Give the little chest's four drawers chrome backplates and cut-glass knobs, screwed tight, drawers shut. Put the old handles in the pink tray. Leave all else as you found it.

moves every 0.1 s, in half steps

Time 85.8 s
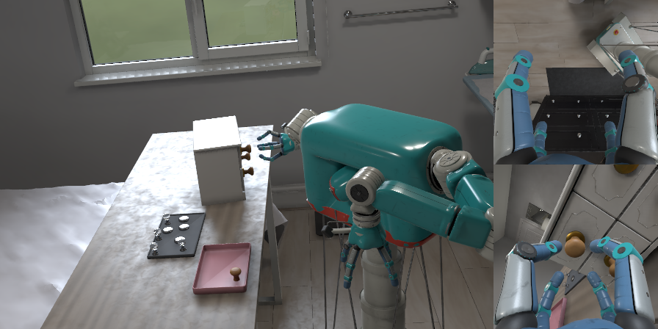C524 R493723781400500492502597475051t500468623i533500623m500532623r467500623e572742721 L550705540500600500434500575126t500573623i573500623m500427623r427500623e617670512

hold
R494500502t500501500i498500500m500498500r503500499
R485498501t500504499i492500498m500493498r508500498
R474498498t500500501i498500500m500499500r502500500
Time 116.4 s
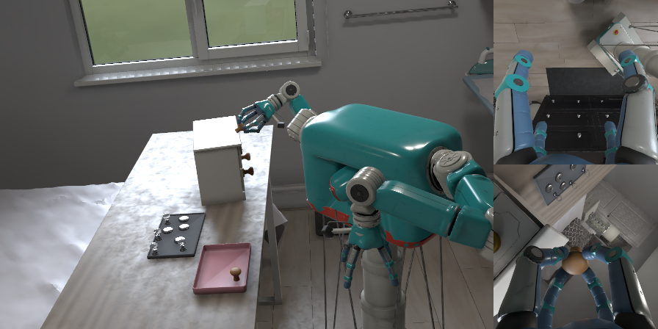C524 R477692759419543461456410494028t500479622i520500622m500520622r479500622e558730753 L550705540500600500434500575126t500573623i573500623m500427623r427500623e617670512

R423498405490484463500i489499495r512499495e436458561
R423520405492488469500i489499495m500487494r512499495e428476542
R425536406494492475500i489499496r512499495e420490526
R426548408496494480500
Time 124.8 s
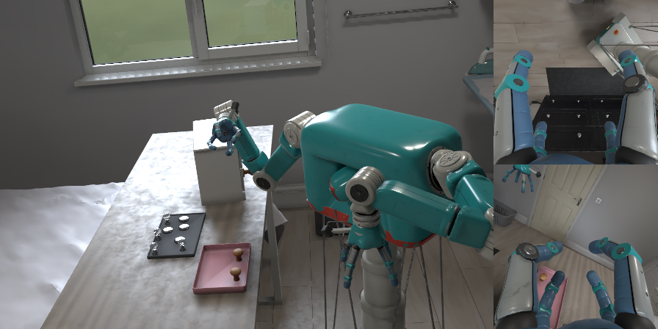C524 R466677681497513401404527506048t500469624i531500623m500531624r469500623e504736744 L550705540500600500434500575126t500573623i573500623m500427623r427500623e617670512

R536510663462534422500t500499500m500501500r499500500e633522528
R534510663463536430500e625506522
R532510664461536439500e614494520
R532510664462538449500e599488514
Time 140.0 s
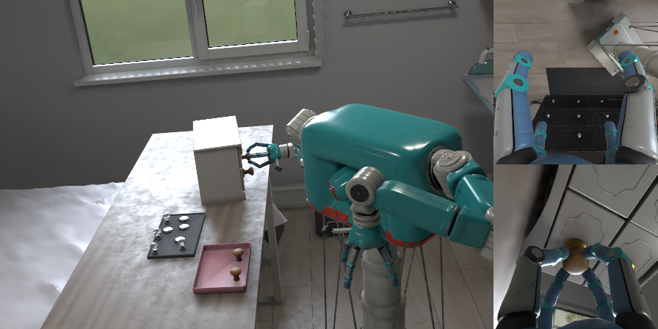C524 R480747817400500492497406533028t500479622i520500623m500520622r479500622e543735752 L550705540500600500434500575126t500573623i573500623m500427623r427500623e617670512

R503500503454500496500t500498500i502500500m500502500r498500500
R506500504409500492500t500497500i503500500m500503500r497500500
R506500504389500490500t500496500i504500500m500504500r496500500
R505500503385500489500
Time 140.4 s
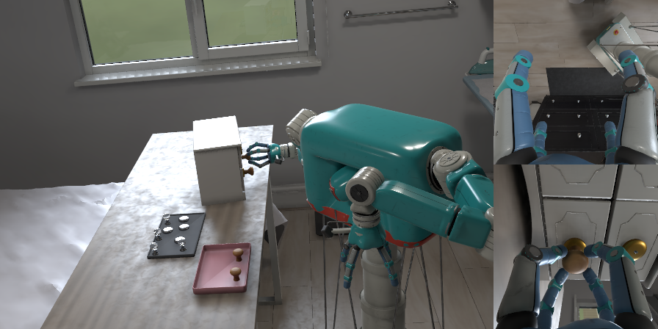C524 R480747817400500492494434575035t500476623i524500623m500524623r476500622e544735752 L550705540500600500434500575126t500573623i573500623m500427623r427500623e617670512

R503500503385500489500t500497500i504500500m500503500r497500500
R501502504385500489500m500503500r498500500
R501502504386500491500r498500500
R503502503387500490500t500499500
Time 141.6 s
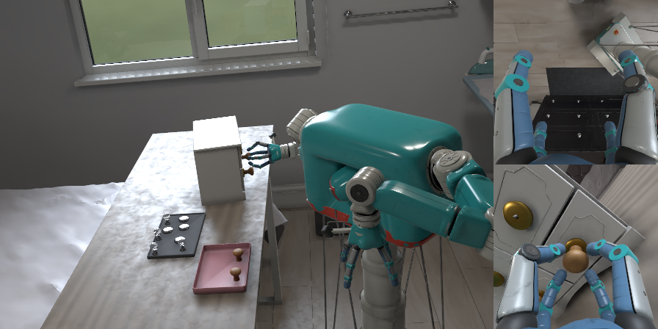C524 R480747817400500492502598483040t500473623i527500623m500527623r473500623e550732754 L550705540500600500434500575126t500573623i573500623m500427623r427500623e617670512

R501500504435500494500t500504501i496500501m500496501r503500501
Ri496500501m500497501r503500501
Rt500504500i496500500m500496500
R501502504500500500500i497500499r502500499
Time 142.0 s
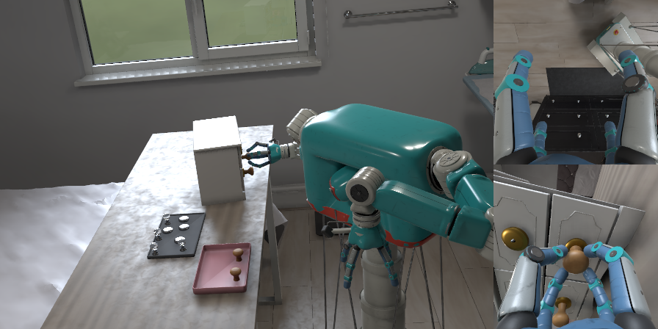C524 R480747817400500492504584446032t500477623i523500624m500523623r477500623e551731754 L550705540500600500434500575126t500573623i573500623m500427623r427500623e617670512

Rt500506498i491500497m500492497r508500497
Rt500508497i488500495m500489496r511500496
hold
R503500503m500490496
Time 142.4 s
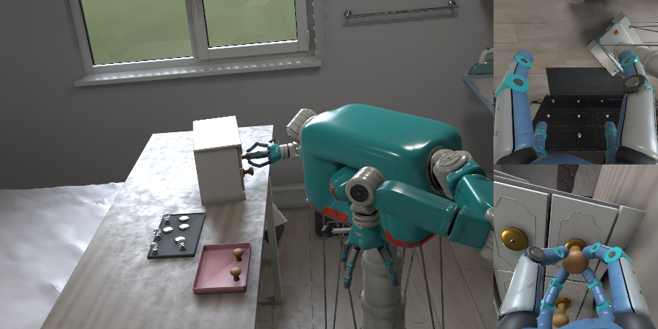C524 R480747817400500492504584446029t500479623i521500623m500521623r479500622e551731754 L550705540500600500434500575126t500573623i573500623m500427623r427500623e617670512

R503500503526500502500t500508497r510500496
R503500503571500506500m500490496
R503500503602500509500
R501500504611500510500t500508496i488500495m500489495r511500495
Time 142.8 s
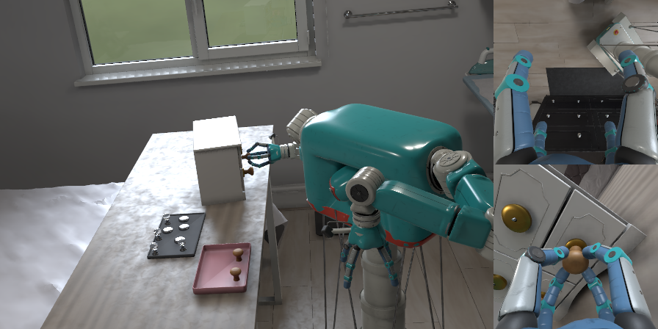C524 R480747816400500492502598478028t500479623i521500623m500521623r479500622e550732753 L550705540500600500434500575126t500573623i573500623m500427623r427500623e617670512

R501500504613500512500t500509496i487500494m500488495r512500495
R501500504615500511500
R501500504614500509500i486500494m500487495r513500495
R501500504614500509500t500510496m500487494
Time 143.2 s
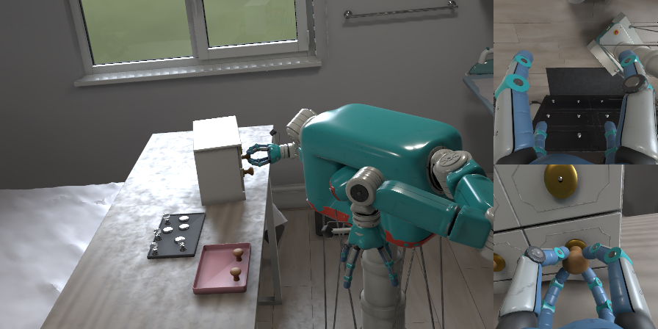C524 R480747816400500492495574567028t500479623i520500623m500520622r479500622e548734753 L550705540500600500434500575126t500573623i573500623m500427623r427500623e617670512

R501500504615500511500
R499500504613498512500
R499500504613500512500
R501500504615500511500
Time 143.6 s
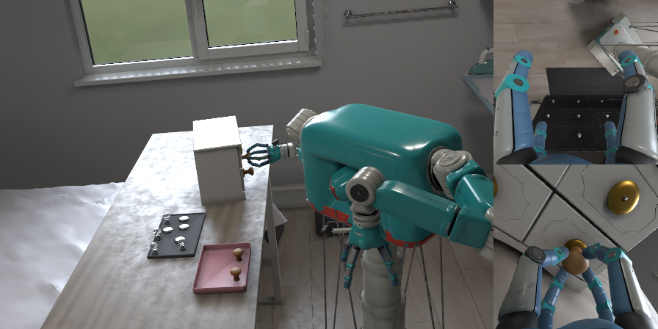C524 R480747817400500492492498600028t500479623i520500623m500520622r479500622e545734752 L550705540500600500434500575126t500573623i573500623m500427623r427500623e617670512

R501500504615500511500
R499500504613500512500
R499500504613500510500
R499500504614500509500
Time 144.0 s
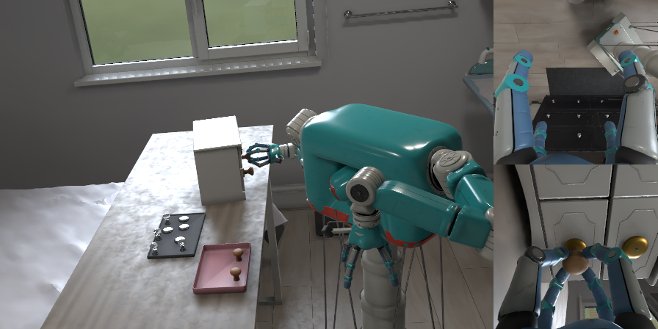C524 R480747816400500492494431572028t500479623i520500623m500520622r479500622e543735752 L550705540500600500434500575126t500573623i573500623m500427623r427500623e617670512

R499500504589500509500t500505498i493500498m500493498r507500498
R499500504542500505500t500500499i499500500m500499500r501500500
R501500504483500499500t500498500i501500500m500501500r498500500
R503500503429500494500t500497500i503500500m500503500r497500500
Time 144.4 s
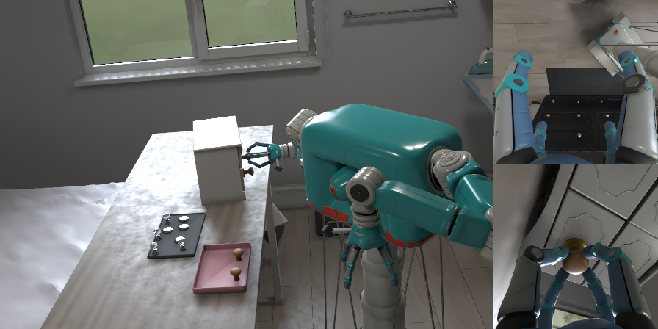C524 R480747817400500491497407536030t500478623i522500623m500521623r478500623e543735752 L550705540500600500434500575126t500573623i573500623m500427623r427500623e617670512

R506500504396500490500t500497500i504500499m500504499r496500499
R506500504387500488500t500495500i506500500m500506500r495500500
R503500503387500488500
R503500503386500491500
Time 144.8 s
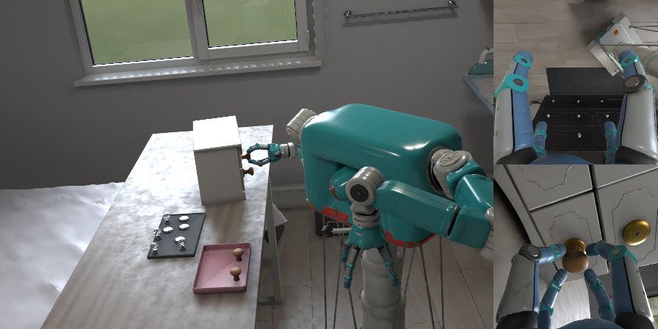C524 R480747817400501492492461592040t500473623i527500623m500526622r474500622e545734752 L550705540500600500434500575126t500573623i573500623m500427623r427500623e617670512

R503502503386500491500
R503502503385500489500
R503500503385500489500
R501500504385500489500
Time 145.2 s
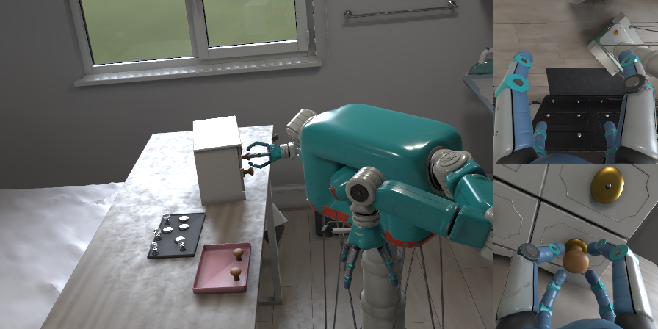C524 R480747816400500492493545589042t500472623i528500623m500528623r473500623e547734753 L550705540500600500434500575126t500573623i573500623m500427623r427500623e617670512

R501500504387500490500
R501500504387500490500
R504500505385500489500
R504500505385500489500
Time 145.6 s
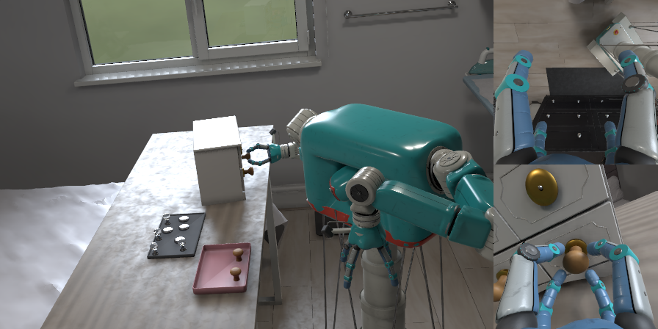C524 R480747817400500492497594535042t500472623i528500623m500528623r473500623e549732754 L550705540500600500434500575126t500573623i573500623m500427623r427500623e617670512

R503500503387500490500t500501500i498500500m500499500r501500500
R503502503387500490500t500505499i493500498m500494499r506500499
R501502504411500491500t500504500i495500500m500496500r504500500
Rt500504500i496500500
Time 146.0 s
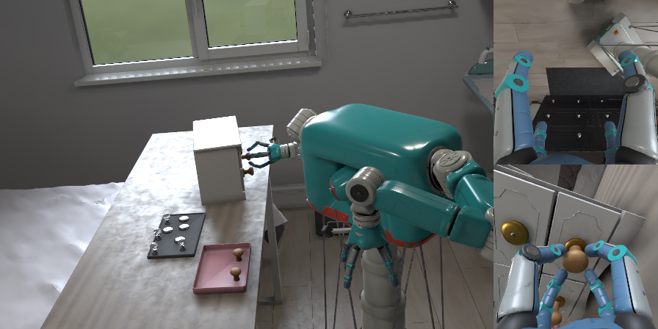C524 R480747817400500492504586450036t500475622i524500622m500524622r476500622e552731754 L550705540500600500434500575126t500573623i573500623m500427623r427500623e617670512

R501498504491500499500t500503501i497500501m500497501r503500501
Rt500504501m500497501r503500501
Rt500502499i497500499m500497499r503500499
Rt500504498i492500497m500493497r507500497
Rt500507496i488500494m500489494r511500494
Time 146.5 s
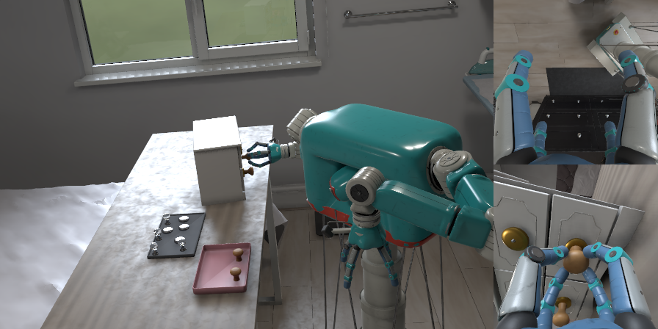C524 R480747817400501492505584446031t500478623i522500623m500522623r478500623e552731754 L550705540500600500434500575126t500573623i573500623m500427623r427500623e617670512

R501500504524500503500m500489495r511500495
R501502504570500507500i488500495
R501502504602500511500m500489496r511500496
R501500504613500512500t500507497i488500495r512500495
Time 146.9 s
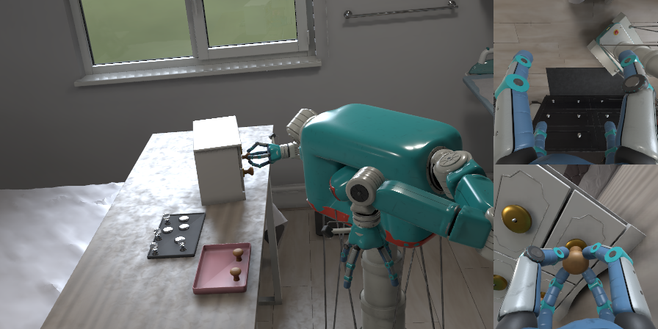C524 R480747817400500492501599488029t500479622i521500622m500521622r479500622e550732754 L550705539500600500434500575126t500573623i573500623m500427623r427500623e617670512

R501500504614500509500m500488495
R501500504614500509500
R501500504613498512500
R501500504613498512500
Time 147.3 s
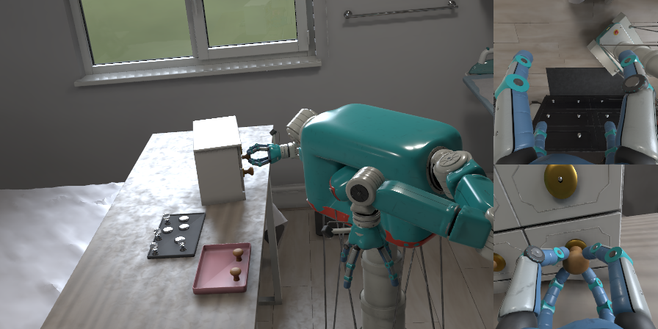C524 R480747817400500492495575566028t500479622i521500622m500521622r479500622e548733753 L550705540500600500434500575126t500573623i573500623m500427623r427500623e617670512

R499500504615500511500
R499500504615500511500
R499500504613500512500
R501500504613500512500
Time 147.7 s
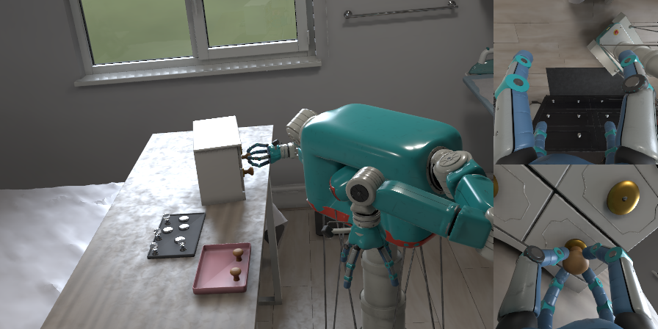C524 R480747817400500491491498600028t500479622i520500622m500521622r479500622e546734753 L550705540500600500434500575126t500573623i573500623m500427623r427500623e617670512

R499500504615500511500
R499500504615500511500
R499500504613500512500
R499500504613500512500
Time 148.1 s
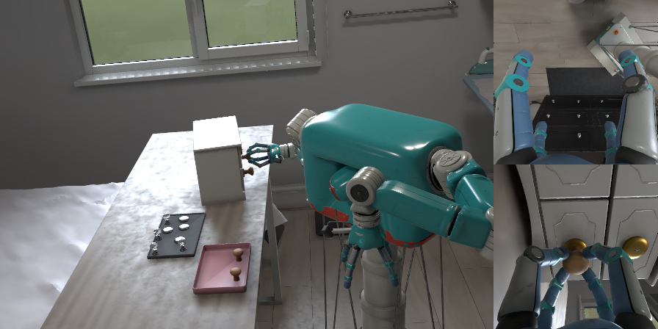C524 R480747816400500491495423564028t500479622i521500622m500521622r479500622e544735752 L550705540500600500434500575126t500573623i573500623m500427623r427500623e617670512

R499498504587500508500t500504499i493500498m500494498r506500498
R499498504543500503500t500499500i499500500m500499500r500500501
R501500504485500499500t500498500i501500500m500502500r498500500
R503500503429500494500t500497500i503500500m500503500r497500500
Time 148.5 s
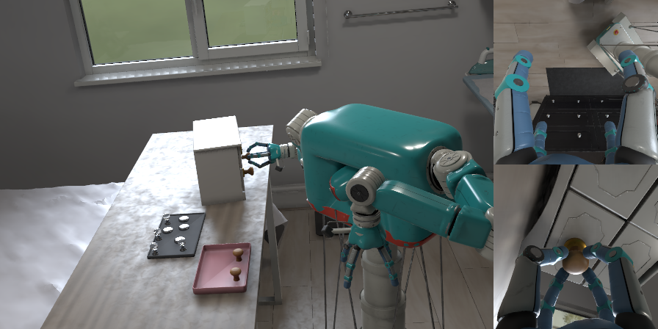C524 R480747817400500491497407536031t500478623i522500623m500522622r478500623e543735752 L550705540500600500434500575126t500573623i573500623m500427623r427500623e617670512

R506500504396500490500t500497500i504500500m500504500r496500500
R506500504387500488500r497500500
R504502505385500489500t500498500i503500500
R503502503386500491500t500498500i503500500m500502500r498500500
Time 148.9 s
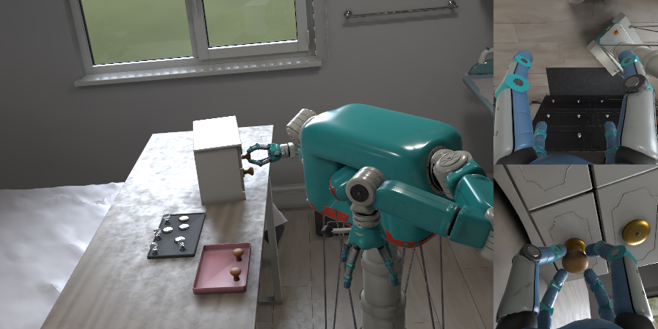C524 R480747817400500491492462592037t500475623i525500623m500525622r475500623e545734753 L550705540500600500434500575126t500573623i573500623m500427623r427500623e617670512

R503500503386500491500t500498500m500502500r498500500e502512487
R503500503387500488500m500502501
R501500504387500488500t500498501m500502501r498500501
R503502503385500489500
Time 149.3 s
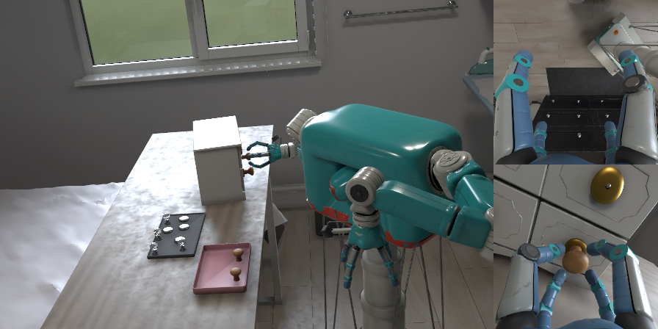C524 R480747817400500492493544589041t500473623i527500623m500527623r473500623e547734753 L550705540500600500434500575126t500573623i573500623m500427623r427500623e617670512

R503502503385500489500i501500500
R501500504385500489500
R501500504386500491500
R503500503387500490500
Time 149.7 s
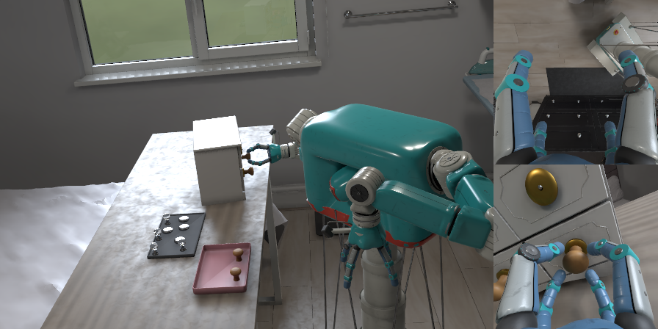C524 R480747817400500492498597525043t500471623i528500623m500528623r472500623e549733753 L550705540500600500434500575126t500573623i573500623m500427623r427500623e617670512

R504500505387500488500t500502499i499500500m500498499r503500499
R504500505385500489500t500506498i493500498m500493498r508500497
R501502504411500491500t500506500i496500500m500495500r506500500
R501502502459500497500i496500501
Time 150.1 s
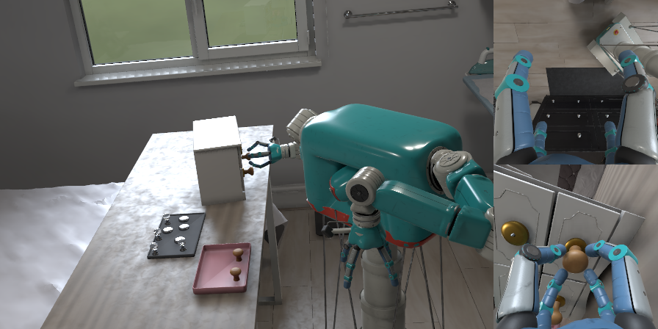C524 R480747817400500492505586450034t500476622i524500622m500524622r477500622e551731754 L550705540500600500434500575126t500573623i573500623m500427623r427500623e617670512

Rt500503501i498500501m500498501r499500501
R501500504500500500500t500503500i497500500m500497500r497500500
Rt500503499i497500499m500497499r504500499
Rt500506497i493500497m500492497r510500497
Rt500507497i491500496m500490496r513500496
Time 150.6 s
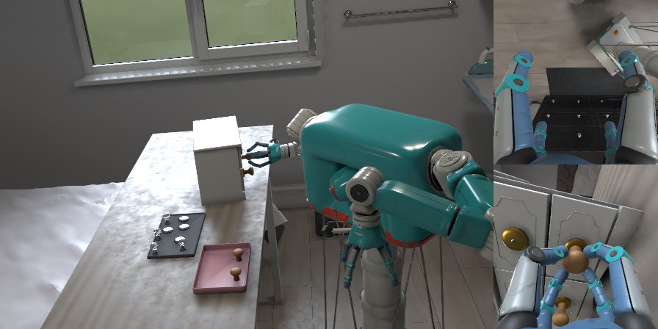C524 R480747817400500492505584446030t500478623i522500623m500522623r478500623e551731754 L550705540500600500434500575126t500573623i573500623m500427623r427500623e617670512

R501500504526500502500r510500496
R501500504570500507500
R501500504602500509500i493500497
R502500506613500512500r508500497
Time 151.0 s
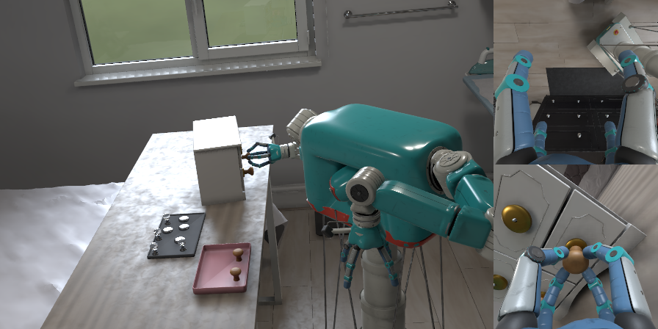C524 R480747817400500492502597477029t500479623i521500622m500521622r479500622e550732754 L550705540500600500434500575126t500573623i573500623m500427623r427500623e617670512

R501500504615500511500t500507497i491500497m500490496r510500496
R501500504613500512500t500508496i490500496m500489495r512500495
R501500504613500512500t500509496i489500495m500487494r513500494
R501500504614500509500
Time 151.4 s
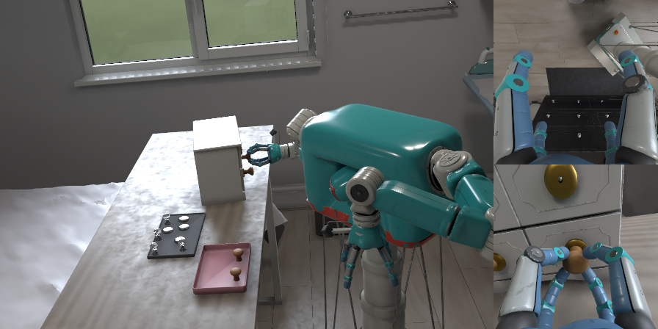C524 R480747817400500492494574567028t500479622i521500622m500521622r479500622e547733753 L550705540500600500434500575126t500573623i573500623m500427623r427500623e617670512

R501500504614500509500
R501500504613500512500
R501500504613500512500
R499500504613500512500
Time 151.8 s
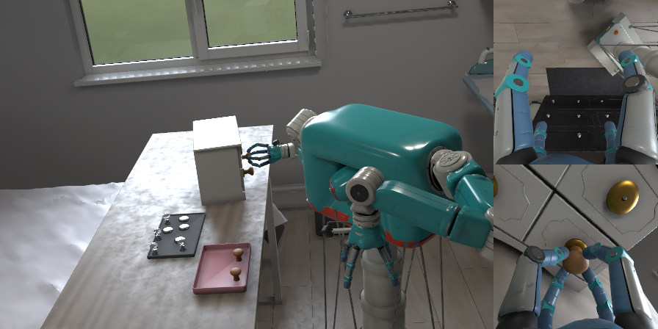C524 R480747817400500492492499600028t500479622i521500622m500521622r479500622e545735752 L550705540500600500434500575126t500573623i573500623m500427623r427500623e617670512

R499500504615500511500
R499500504615500511500
R499500504614500509500
R499500504614500509500
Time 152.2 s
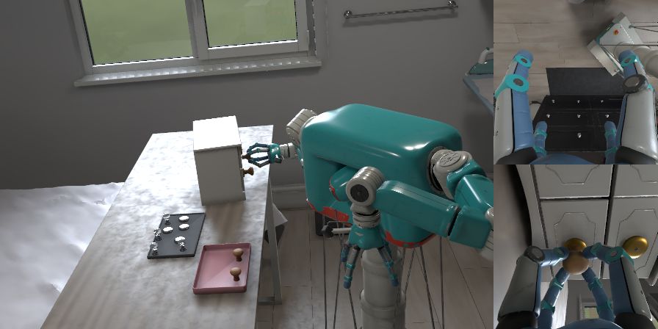C524 R480747817400500492494423564028t500479622i521500622m500521622r479500622e544735752 L550705540500600500434500575126t500573623i573500623m500427623r427500623e617670512

R499500504587500510500t500504498i494500498m500494498r506500498
R499500504542500505500t500499500i499500500m500499500r500500501
R501500504485500499500t500498500i501500500m500501500r498500500
R503500503429500494500t500497500i503500500m500503500r497500500
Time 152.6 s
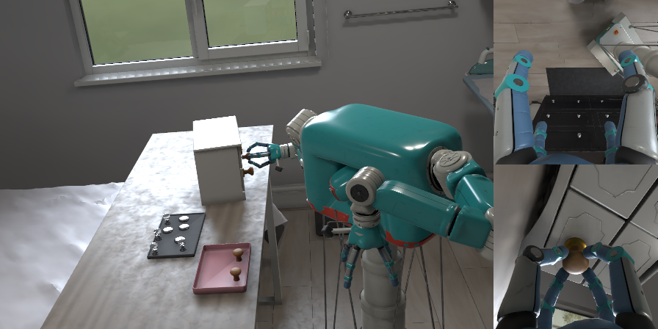C524 R480747817400500492497407536031t500477623i522500622m500522622r478500623e543735752 L550705540500600500434500575126t500573623i573500623m500427623r427500623e617670512

R503500503396500490500t500497500i504500500m500504500r496500500
R503500503387498488500t500497500r497500500
R503500503385498489500t500497500m500503500r497500500
R504502505385500489500i502500500m500503500r497500500
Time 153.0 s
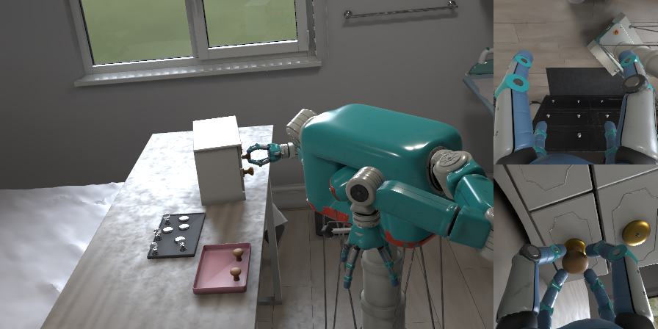C524 R480747817400500491492461592038t500474623i526500622m500525622r475500623e545734753 L550705540500600500434500575126t500573623i573500623m500427623r427500623e617670512

R504502505385500489500i502500501m500503501
R501500504385500489500t500499501
R501500504387500488500
R503502503387500490500i501500500
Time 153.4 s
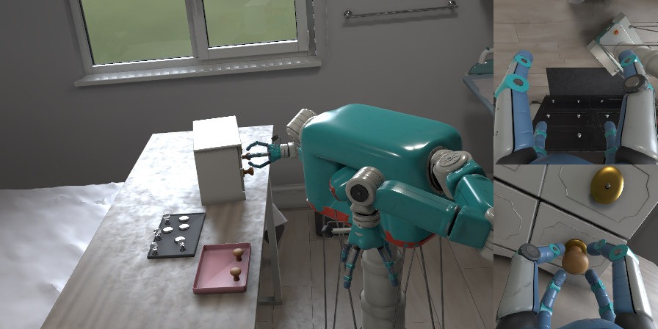C524 R480747817400500491492535593042t500473623i527500623m500528623r473500623e547733753 L550705540500600500434500575126t500573623i573500623m500427623r427500623e617670512

R503502503386502491500
R503500503385500489500
R503500503385500489500
R502500506385500489500
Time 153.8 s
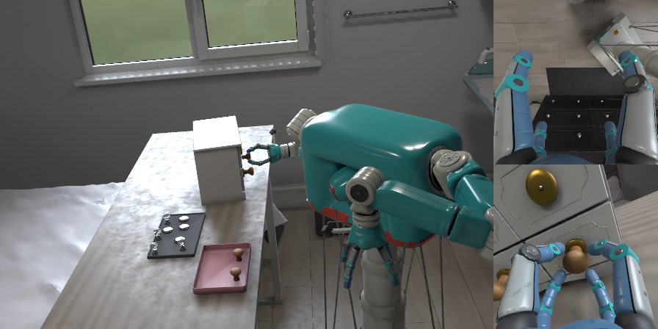C524 R480747817400500492498597525042t500472624i528500623m500528623r472500623e549732754 L550705540500600500434500575126t500573623i573500623m500427623r427500623e617670512

R501500504387500488500t500503499i498500500m500497499r502500500
R501500504387500490500t500507498i493500498m500492497r507500498e508504493
R503502503412500493500t500506500i496500501m500495500r504500501
R501502504457500497500i496500501r503500501
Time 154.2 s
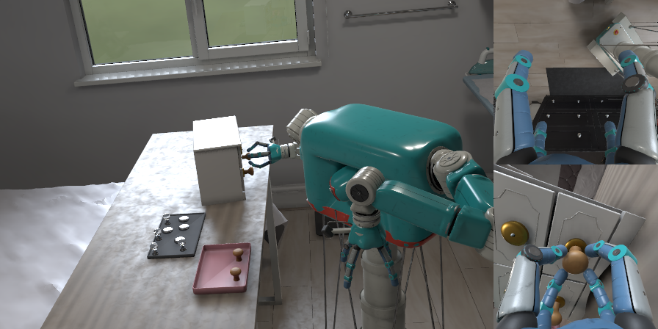C524 R480747817400500492504586450032t500477622i524500622m500523622r476500622e551731754 L550705540500600500434500575126t500573623i573500623m500427623r427500623e617670512

R501500504t500498501i497500501m500498502r502500501
Rt500501499i498500499m500499499r502500499
Rt500505498i494500497m500494497r507500497
Rt500507497i492500496m500492496r508500496
Rt500507497i491500496m500491496r509500496
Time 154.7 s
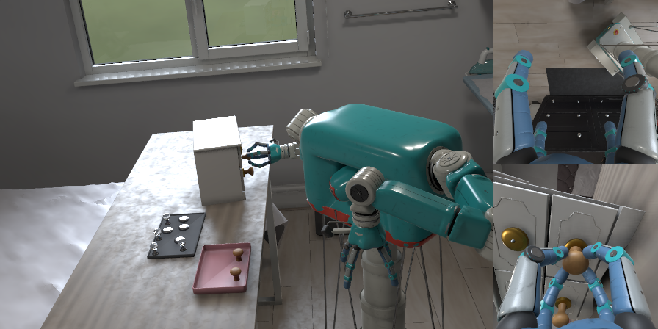C524 R480747817400500492504584446030t500478623i522500622m500522622r478500622e551731754 L550705540500600500434500575126t500573623i573500623m500427623r427500623e617670512

R503500503528500501500
R503500503573500506500t500506498
R503502503606500510500m500492497
R503500503617500510500m500491497r509500497
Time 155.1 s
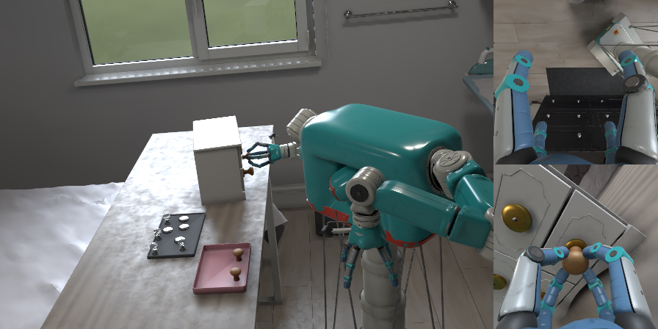C524 R480747817400500492501599490029t500479622i521500622m500521622r478500622e550732754 L550705540500600500434500575126t500573623i573500623m500427623r427500623e617670512

R504500505619500512500t500508497i490500496m500490496r511500496
R504502505619498512500t500509496i489500495m500488495r512500495
R504500505619500510500i488500495
R504500505619500510500
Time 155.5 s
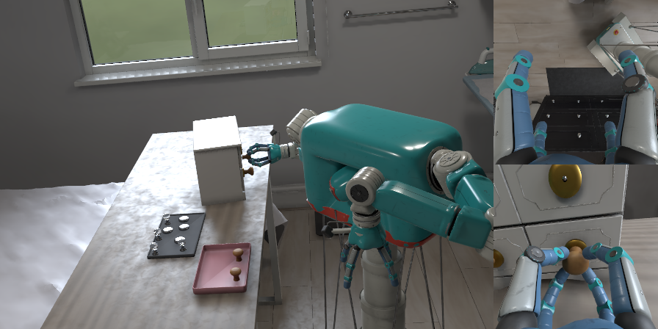C524 R480747817400500492494570571028t500479622i521500622m500521622r479500622e547733753 L550705539500600500434500575126t500573623i573500623m500427623r427500623e617670512

R503502503619500512500r512500495
R503502503618500512500
R503500503619500512500
R502500506619500512500
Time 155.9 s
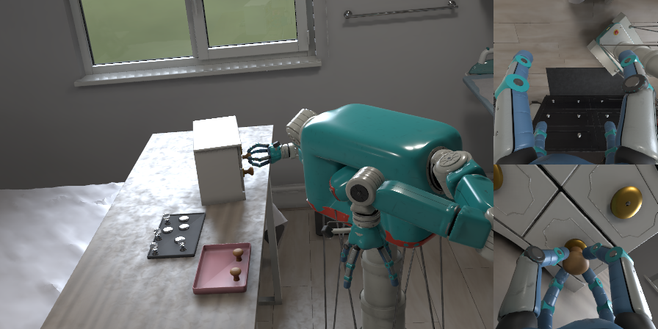C524 R480747817400500492492489599028t500479622i520500622m500521622r479500622e545734752 L550705540500600500434500575126t500573623i573500623m500427623r427500623e617670512

R504500505619500512500
R504500505619500512500
R503500503619500512500
R503500503619500512500
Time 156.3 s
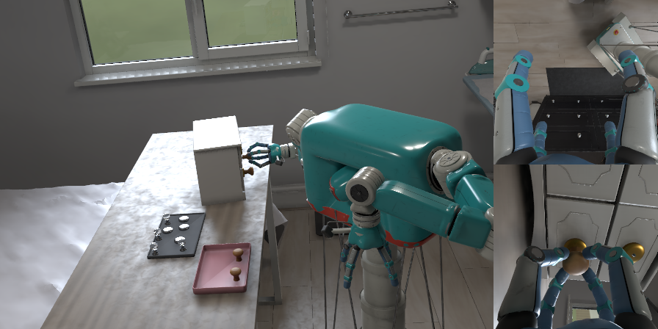C524 R481747817400500491495415553028t500479622i520500622m500521622r479500622e543735752 L550705540500600500434500575126t500573623i573500623m500427623r427500623e617670512

R506500504593500508500
R510500505546500504500
R516498505
R523498505
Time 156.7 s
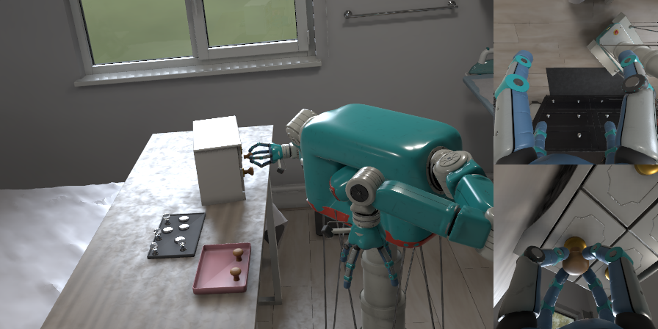C524 R482747817400500491499401514028t500480622i520500622m500521622r479500622e544735752 L550705540500600500434500575126t500573623i573500623m500427623r427500623e617670512

R527498506
R532498507
R525500507
hold
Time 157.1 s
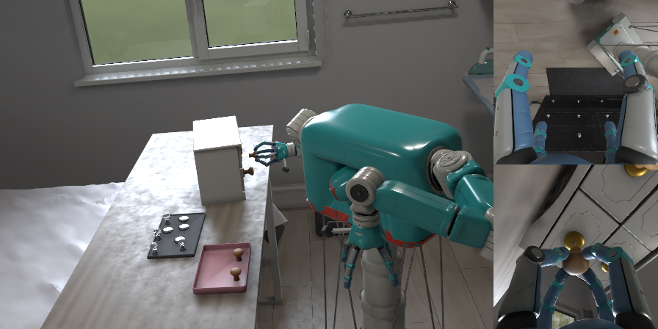C524 R488746817400500491499401514028t500480622i520500622m500521622r479500622e546734752 L550705540500600500434500575126t500573623i573500623m500427623r427500623e617670512

R504500505
hold
Ri489501496r512501495
R502492506
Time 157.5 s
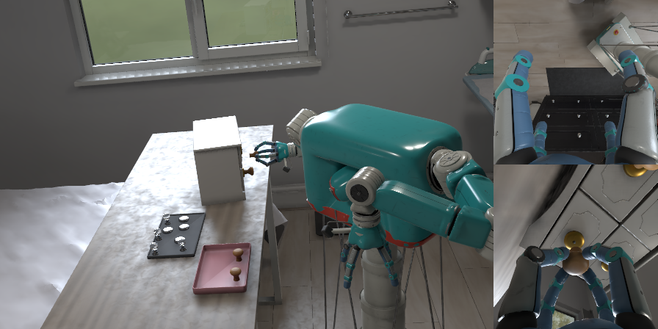C524 R488746817400500491499401514028t500479622i520500622m500521622r479500622e546734753 L550705540500600500434500575126t500573623i573500623m500427623r427500623e617670512

R501476510500498500500
R501448516502494499500
R501418523504490499500
R495394525503486497500
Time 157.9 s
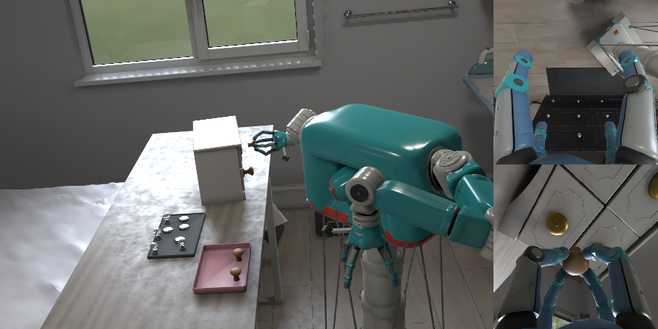C524 R487732820401501486497401512028t500479622i520500622m500521622r479500622e547730756 L550705540500600500434500575126t500573623i573500623m500427623r427500623e617670512

R491380524501484496500
R480374517501480496500
R470374505500478494500
R456380493499476490500
